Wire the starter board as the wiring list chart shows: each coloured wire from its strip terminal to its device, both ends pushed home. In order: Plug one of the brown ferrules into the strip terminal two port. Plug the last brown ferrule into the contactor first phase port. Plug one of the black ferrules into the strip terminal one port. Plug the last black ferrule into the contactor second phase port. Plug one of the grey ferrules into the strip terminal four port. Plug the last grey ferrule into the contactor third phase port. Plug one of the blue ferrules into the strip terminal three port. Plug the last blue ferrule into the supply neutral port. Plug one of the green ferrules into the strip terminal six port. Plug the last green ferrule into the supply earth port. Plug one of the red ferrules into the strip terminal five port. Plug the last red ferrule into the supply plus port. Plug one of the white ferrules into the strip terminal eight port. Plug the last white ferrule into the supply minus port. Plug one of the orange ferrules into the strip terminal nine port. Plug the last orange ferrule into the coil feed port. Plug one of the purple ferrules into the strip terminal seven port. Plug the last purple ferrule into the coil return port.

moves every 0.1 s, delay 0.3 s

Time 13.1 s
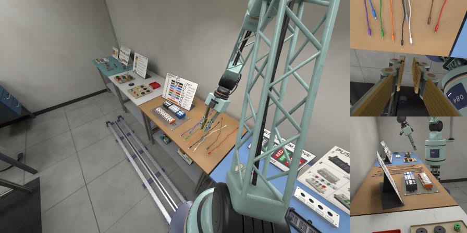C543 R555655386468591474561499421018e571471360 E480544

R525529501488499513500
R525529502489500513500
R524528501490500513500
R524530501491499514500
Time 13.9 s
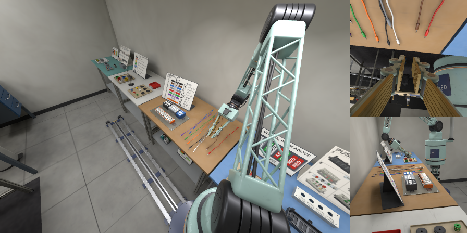C543 R577680387439558447564498423018e607518390 E480544

R501529497
R499519498
R498508499
hold
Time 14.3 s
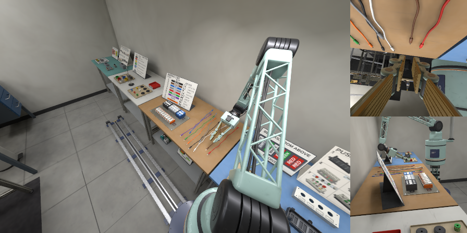C543 R579692386433549444564500424018e617540396 E480544

hold
R499501499
R496508497
R493515494
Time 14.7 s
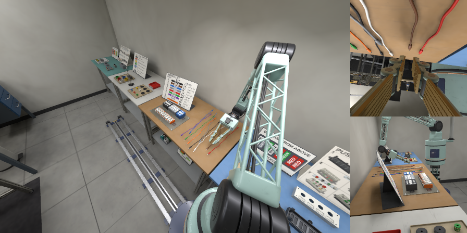C543 R579694386434550444564500424018e617541397 E480544

R490521492
R490523491500500500500
R492518493
R495511496
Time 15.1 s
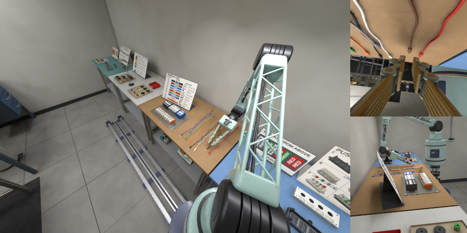C543 R576700384434550444565500424018e616545399 E480544

hold
hold
hold
R499501500500500500491
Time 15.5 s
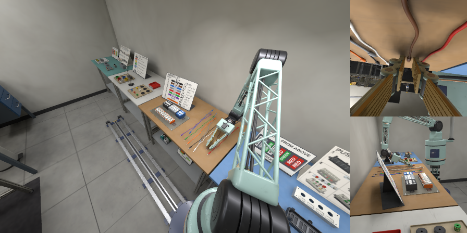C543 R574705382434550444565500424018e616549401 E480544

R499501500500500500491
R499501500500500500491
R500501499500500500492
R500501499500500500495
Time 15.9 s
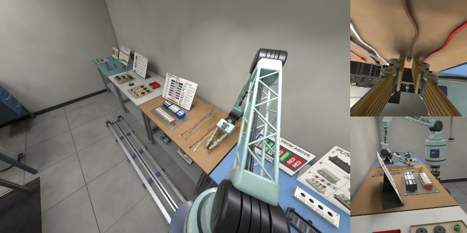C543 R574705382434550444565500424015e616549401 E480544

R500501500500500500495
R500501500500500500495
hold
hold
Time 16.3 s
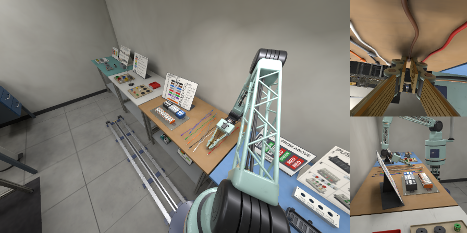C543 R574705382434550444565500424009e616549401 E480544

hold
R499494499
R497486498500500499500
R490474497499498497500
R481467498498494495500
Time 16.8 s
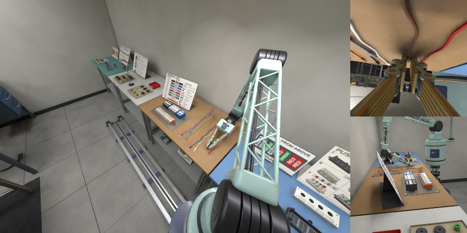C543 R574705382434550444565500424008e616549400 E480544

R470468499497489492500
R462472500497485489500
R458475501497484487500
R459478501499484487500
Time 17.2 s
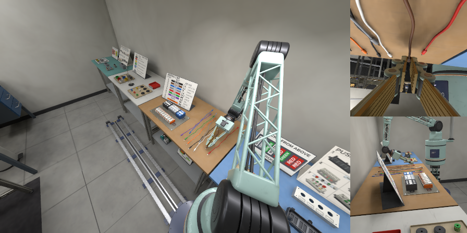C543 R568694381439553441568496427008e603534400 E480544

R460480501500485488500
R460480501501486488500
R460480501502486487500
R460480501504486488500
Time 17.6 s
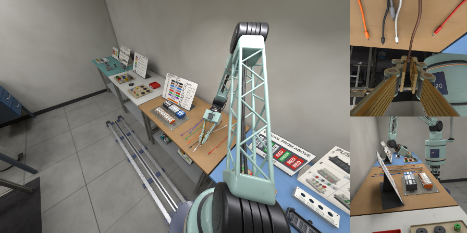C543 R549683381468562428581479446008e570520402 E480544

R459480502505487488500
R458479501506488489500
R458479501507488489500
R458479502509488490500
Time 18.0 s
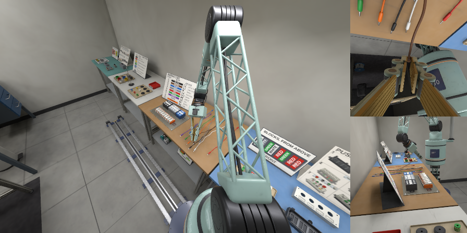C543 R532674382495569428585465461008e539507396 E480544

R457478502510488491500
R456478503511489491500
R456482511514490491500
R456486523517492491500
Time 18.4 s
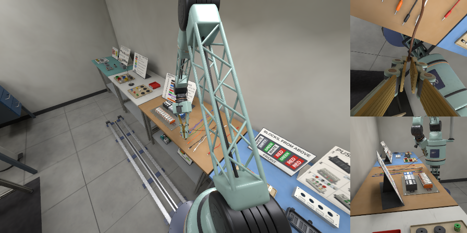C543 R514665383519577439585456471008e513495383 E480544

R461495539518495492500
R468504553519499494500
R474511562520502495500
R475512564521503496500
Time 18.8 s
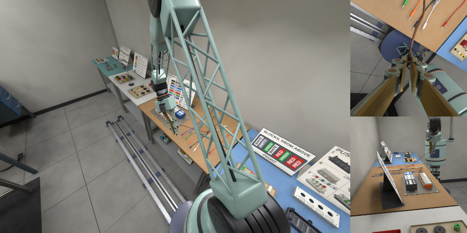C543 R498659390535583457582451471008e494488370 E480544

R475511565522503497500
R476512565522503498500
R476512566522503499500
R476512566522503500500
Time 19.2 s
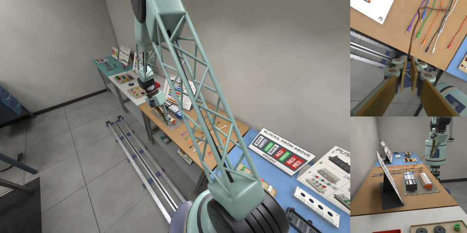C543 R485664418542589481576454454008e485495372 E480544

R476511565522504501500
R476512565522504502500
R476512566522504503500
R477512566522505504500
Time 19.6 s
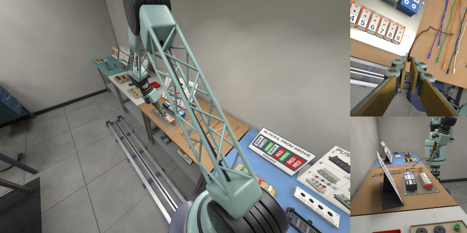C543 R476667442543590499572465440008e479504376 E480544

R479514562520504504500
R481518558517503504500
R486523546514502503500
R493526531509500502500
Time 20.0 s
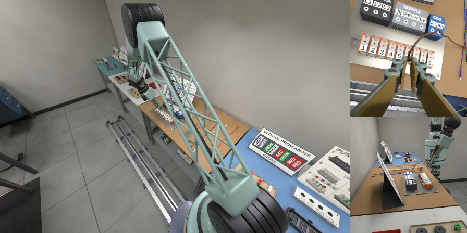C543 R466672469541589519566485427008e474515381 E480544

R499522517506499502500
R502516508
R503509502
hold
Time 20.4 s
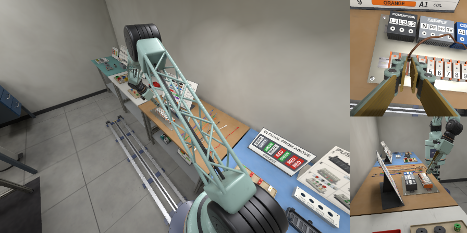C543 R460682486539587530564498423008e471527387 E480544

hold
hold
R501501500
R501501500500500499500
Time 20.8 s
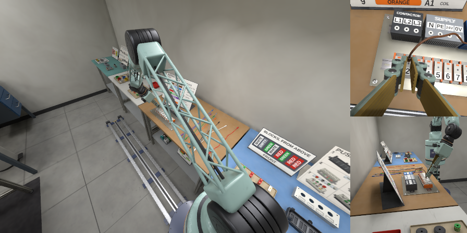C543 R460684486538587532565500424008e471528387 E480544

hold
R500501500
R499502499501500500500
R498504498
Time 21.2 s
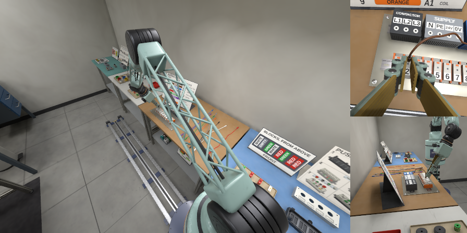C543 R461684486539587532565499424008e471528387 E480544

R499505498
R500505499
R500505500
R500505501
